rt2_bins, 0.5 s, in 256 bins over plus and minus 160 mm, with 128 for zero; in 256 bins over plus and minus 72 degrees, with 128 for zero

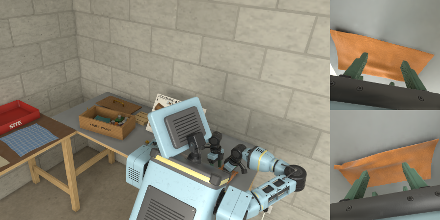R 446 -96 55, 5 21 -98, -98 21 0, 72. L 466 -21 55, -4 -19 -98, 98 -19 -1, 72. Base. Camera -804 -371 1137, 76 44 -48, 53 -85 6

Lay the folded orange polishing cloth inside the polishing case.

0 129 128 117 128 128 128 87 127 127 116 128 128 128 87 128 128 128
